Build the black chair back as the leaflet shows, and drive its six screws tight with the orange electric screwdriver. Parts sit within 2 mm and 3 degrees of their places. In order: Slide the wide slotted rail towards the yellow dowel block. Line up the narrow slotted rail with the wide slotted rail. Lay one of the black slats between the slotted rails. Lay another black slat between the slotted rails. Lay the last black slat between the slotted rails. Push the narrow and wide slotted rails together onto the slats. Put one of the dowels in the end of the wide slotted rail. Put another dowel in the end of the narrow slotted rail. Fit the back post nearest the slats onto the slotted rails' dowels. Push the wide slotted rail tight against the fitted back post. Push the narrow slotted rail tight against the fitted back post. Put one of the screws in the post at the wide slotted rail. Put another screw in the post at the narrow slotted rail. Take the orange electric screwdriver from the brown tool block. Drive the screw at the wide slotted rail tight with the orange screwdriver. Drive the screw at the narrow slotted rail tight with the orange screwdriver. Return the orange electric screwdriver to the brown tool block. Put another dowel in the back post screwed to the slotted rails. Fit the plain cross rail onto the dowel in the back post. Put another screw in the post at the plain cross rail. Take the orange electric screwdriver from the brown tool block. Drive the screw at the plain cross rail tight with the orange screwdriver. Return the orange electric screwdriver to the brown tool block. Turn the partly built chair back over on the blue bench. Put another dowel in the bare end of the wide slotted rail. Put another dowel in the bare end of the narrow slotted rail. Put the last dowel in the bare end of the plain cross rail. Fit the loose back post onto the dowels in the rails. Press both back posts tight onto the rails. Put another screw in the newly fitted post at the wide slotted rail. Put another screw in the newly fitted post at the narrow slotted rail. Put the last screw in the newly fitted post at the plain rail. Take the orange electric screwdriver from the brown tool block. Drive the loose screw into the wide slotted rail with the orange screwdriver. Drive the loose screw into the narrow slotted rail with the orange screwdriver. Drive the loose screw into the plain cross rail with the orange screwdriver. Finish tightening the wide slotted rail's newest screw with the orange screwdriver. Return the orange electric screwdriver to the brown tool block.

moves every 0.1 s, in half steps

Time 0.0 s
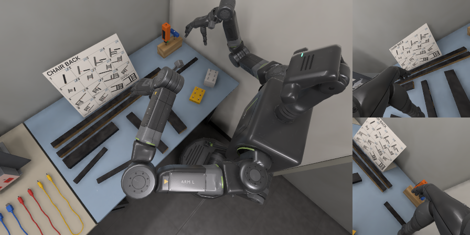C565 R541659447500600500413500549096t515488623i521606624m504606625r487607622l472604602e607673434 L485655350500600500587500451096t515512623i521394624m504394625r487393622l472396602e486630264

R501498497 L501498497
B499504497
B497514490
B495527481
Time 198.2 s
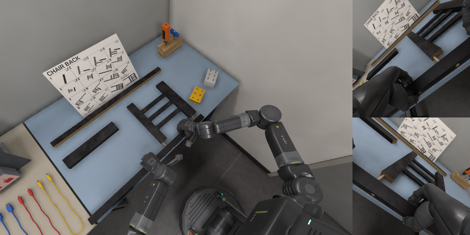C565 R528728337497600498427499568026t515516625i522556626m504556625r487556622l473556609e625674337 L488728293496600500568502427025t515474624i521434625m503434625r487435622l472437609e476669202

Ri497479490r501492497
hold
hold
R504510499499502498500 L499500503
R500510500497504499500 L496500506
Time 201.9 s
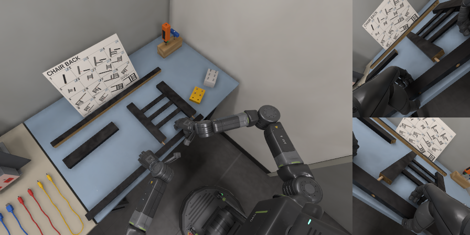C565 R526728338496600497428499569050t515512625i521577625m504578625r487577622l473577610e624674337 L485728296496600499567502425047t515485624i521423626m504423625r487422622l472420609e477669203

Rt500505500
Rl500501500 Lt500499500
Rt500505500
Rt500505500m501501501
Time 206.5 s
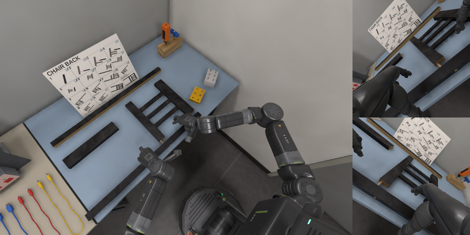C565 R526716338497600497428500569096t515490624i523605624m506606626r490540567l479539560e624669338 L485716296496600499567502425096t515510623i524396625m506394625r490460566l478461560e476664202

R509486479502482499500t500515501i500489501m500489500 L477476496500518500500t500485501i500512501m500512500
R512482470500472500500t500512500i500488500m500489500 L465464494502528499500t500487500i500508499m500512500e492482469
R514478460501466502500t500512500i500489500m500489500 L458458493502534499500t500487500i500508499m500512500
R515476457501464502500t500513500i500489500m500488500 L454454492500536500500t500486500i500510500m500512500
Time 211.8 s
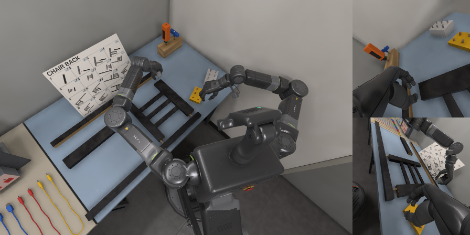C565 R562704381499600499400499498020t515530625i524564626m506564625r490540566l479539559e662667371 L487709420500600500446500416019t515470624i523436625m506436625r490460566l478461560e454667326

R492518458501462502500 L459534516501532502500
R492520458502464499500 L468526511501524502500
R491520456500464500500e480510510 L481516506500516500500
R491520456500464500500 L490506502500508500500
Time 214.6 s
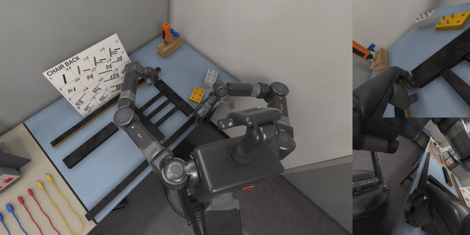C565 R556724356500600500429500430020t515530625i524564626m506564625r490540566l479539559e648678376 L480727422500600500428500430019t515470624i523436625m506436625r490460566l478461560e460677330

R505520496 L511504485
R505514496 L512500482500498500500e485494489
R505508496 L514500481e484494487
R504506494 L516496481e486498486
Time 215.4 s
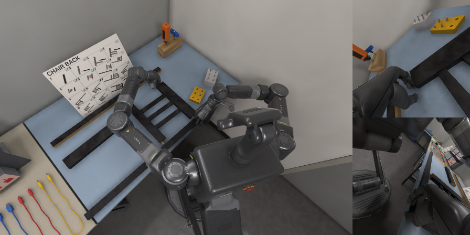C565 R558728355501600500430500429020t515530625i524564626m507565625r490540566l479539559e649680375 L484727416500600501430500429021t515471624i523434626m506436625r490460566l478461560e453676324

R494498507 L520500479497500499500i502502500
R491498510 L520500481i502502499
R490500513503502501500m498498500 L520500481i503502499
R491500514 L523502482
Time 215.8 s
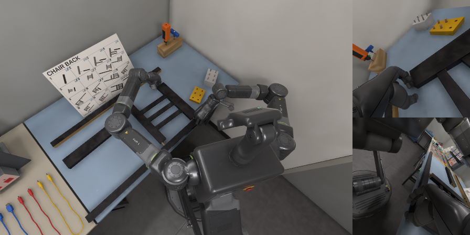C565 R557728355501600500431500428020t515530625i524564626m508565625r490540566l479539559e648681375 L485727414500600501432500427020t515471624i522436625m506436625r490460566l478461560e451676322

R489500515 L525502481
R487500516 L525502481
R488500518m497498501 L527504481
R486500519m497498501 L529504480i504501500
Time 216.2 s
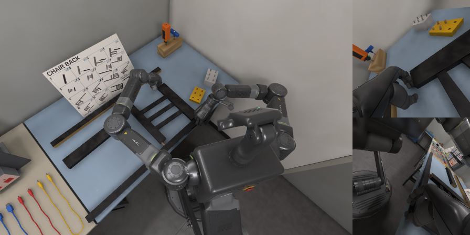C565 R557728355501600499432500427020t515529625i524564626m509565625r490540566l479539559e648681375 L486727413500600501432500426020t515471624i522436625m506436625r490460566l478461560e451676321

R486500519m496497501 L530504477
R484500519 L530504477497508499500
L529504480i505501500
Rm495497500
hold
Rm494497500
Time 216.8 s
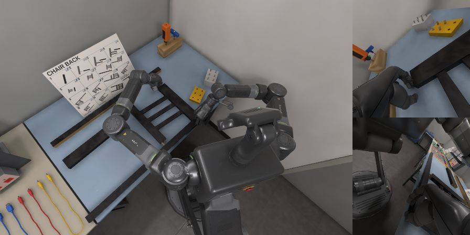C565 R557727355502600499432500427020t515529625i524564626m508564625r490540566l479539559e647681375 L487727412499600501433501426020t515471624i522435626m506436625r490460566l478461560e450676320

hold
Li506502499
R487502520m494497500
R491502516 L523504489
R496502512 L517504493
R500500506m494497500 L512504497i506502500
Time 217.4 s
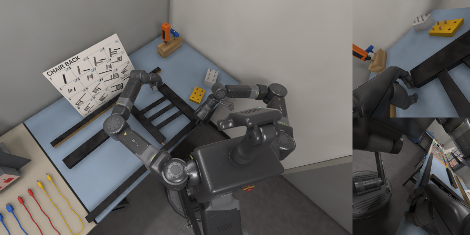C565 R558728354501600499432500427020t515529625i524564626m506564625r490540566l479539559e648681375 L486727413500600501433501426020t515471624i524436625m506436625r490460566l478461560e450676321

R505500502 L507504502
R508500499 L501504504
R510500498 L497504503
Rm499498499 L498504501i501499500
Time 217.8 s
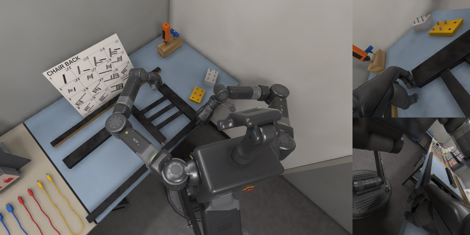C565 R559728353500600501431501428019t515529625i524564626m501563626r490540566l479539559e650681374 L486727414501600500431501428019t515471624i528438625m506436625r490460566l478461560e452677323

R502498499m501499499
Li499498501
Rm502500500 L501502497
R502494499m502501500 L501496497i499497501
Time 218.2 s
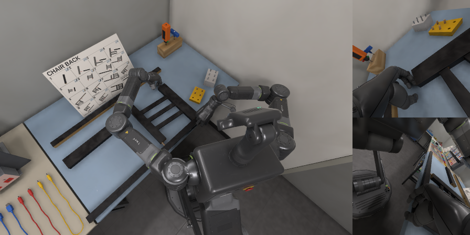C565 R559728354501600501430501429019t515529625i524564626m502562625r490540566l479539559e651681374 L485728414500600500430500429019t515471625i527437625m506436625r490460566l478461560e452677323

R501470497 L501472497i499498500
R497446493m502502500 L496446495i499498500
R475442469m502501501e468470517 L473438476i498500500e479470478
R448452445e441474524 L447450452e463474456
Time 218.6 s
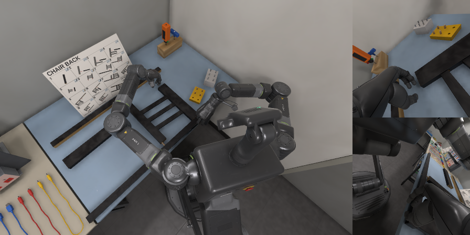C565 R557719351500600501429501429020t515529625i524564626m505564625r490540566l479539559e648677376 L484719413500600500430500429020t515471625i526435626m506436625r490460566l478461560e450673321

R431472429e417486524 L424470438i498501500e457486440
R423490421m501500500e405496521 L415488433e458498433
R421500420498502501500e396498515 L414500429e462502431
R423500419 L415500428500502500500e466500432
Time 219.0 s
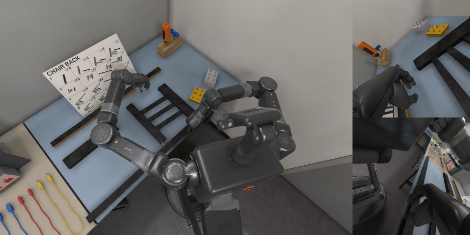C565 R541716336501600501429501429020t515529625i524564626m506564626r490540566l479539559e629674380 L466716399500600500430500429020t515471624i524436626m506436625r490460566l478461560e441671307

R423498419 L417498427
R424498418 L415498428
R425498420 L418498429
R429500425 L420500435
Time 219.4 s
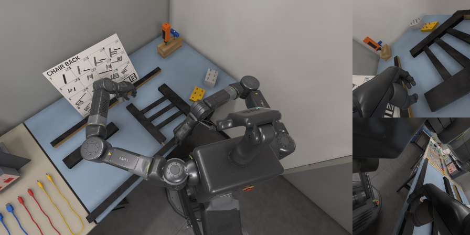C565 R527716322501600500429501430020t515529625i524564626m507564626r490540566l479539559e605674379 L450716386500600501429501429020t515471624i524436626m506436625r490460566l478461560e435671293

R444500440 L439498449
R463498461 L460498464
R484498481 L483496483
R497498493
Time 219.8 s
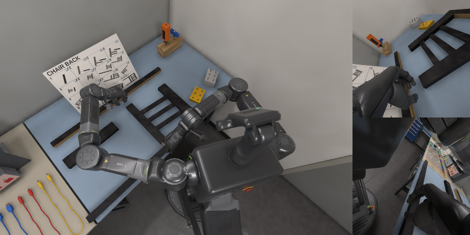C565 R515717310501600501429501430020t515529625i524564626m507564626r490540566l479539559e593673376 L438716377500600501429501429020t515471624i524436626m506436625r490460566l478461560e434671286

L504498499
hold
R502500499 L501500497
R502512499 L501518497
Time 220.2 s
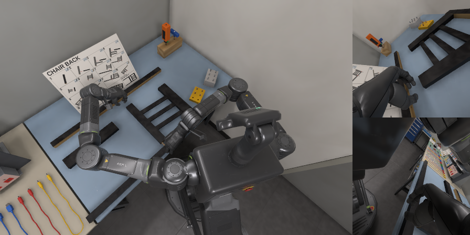C565 R515717310500600500429500430020t515529625i524564626m507564626r490540566l479539559e592674376 L438717377500600500429500429020t515471624i524436626m506436625r490460566l478461560e434671286

R502526499 L502538499
R502532499 L504546499e501510504
R503530501 L504540499e501506502
R503526501 L506526493
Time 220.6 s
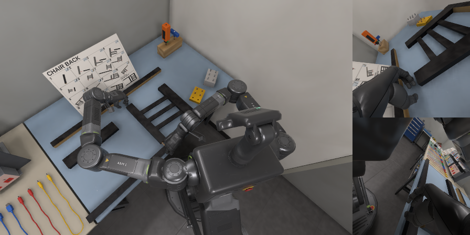C565 R515723311500600500429500430020t515529625i524564626m507564626r490540566l479539559e593677375 L438725377500600500429500429020t515471624i524436626m506436625r490460566l478461560e434673286

R504526499 L511516489
R502518499 L512502487500500500500
R501512502 L513500484
R499506503500498500500 L517498483
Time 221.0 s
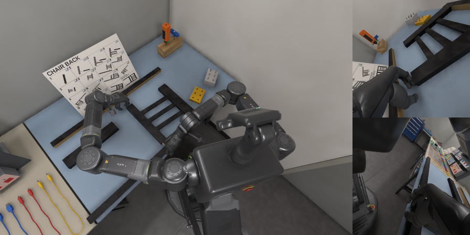C565 R515727311500600500429500430020t515529625i524564626m507564626r490540566l479539559e593680375 L439728374500600500429500429020t515471624i523436626m506436625r490460566l478461560e433673284

R500502504 L517498483500500500500
R498500505 L519500482
R495500509m499501500 L520500479i502499500
R493500509 L519500482
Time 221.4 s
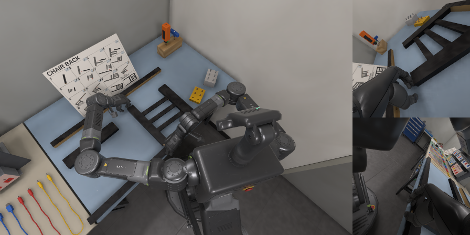C565 R515728311500600500430500428020t515529625i524564626m508564625r490540566l479539559e593680375 L441727372500600501430501428019t515471624i522436625m506436625r490460566l478461560e433673280

R492500512 L519500484
R490498513m498501500e496492500 L519502484
R488498513 L519502482
R487500516 L520504481497504499500
